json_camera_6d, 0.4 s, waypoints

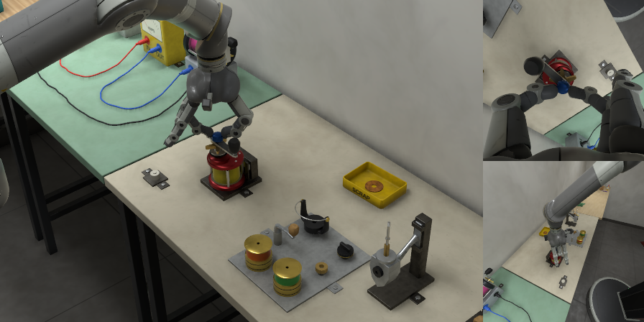R -54 -58 1776, 4 80 60, -99 -6 15, 17, tips 0 -22 158, 30 102 174, 0 18 160, -30 96 176. Camera 1159, -4 -80 -60
{"arm": {"position": [-0.054, -0.058, 1.776], "rotation": [-0.161, 0.598, -0.785, -0.986, -0.064, 0.153], "gripper": 0.017, "thumb": [0.000, -0.022, 0.158], "index": [0.030, 0.102, 0.174], "middle": [0.000, 0.018, 0.160], "ring": [-0.030, 0.096, 0.176]}}

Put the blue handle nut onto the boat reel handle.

{"arm": {"position": [-0.054, -0.058, 1.776], "rotation": [-0.154, 0.598, -0.787, -0.987, -0.060, 0.148], "gripper": 0.016, "thumb": [0.000, -0.022, 0.158], "index": [0.030, 0.103, 0.174], "middle": [0.000, 0.019, 0.160], "ring": [-0.030, 0.096, 0.176]}}
